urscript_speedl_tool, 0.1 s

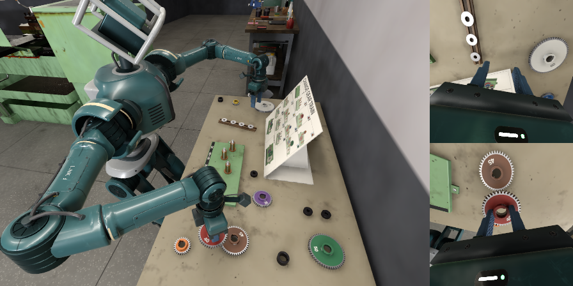R -24 575 284, 0 100 -1, 35 -1 -94, 33. L 196 575 964, 0 100 0, 63 0 77, 50. Base. Camera 687, -2 66 75, 100 3 0

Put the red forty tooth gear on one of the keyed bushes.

speedl(in_tool([0.094, -0.229, -0.001, 0.00, -0.03, 0.73]), a=5) # right
rq_move(255) # right
speedl(in_tool([0.000, 0.000, 0.000, 0.00, 0.00, 0.00]), a=5) # left
rq_move(138) # left
set_base([0.000, 0.000, 0.00])
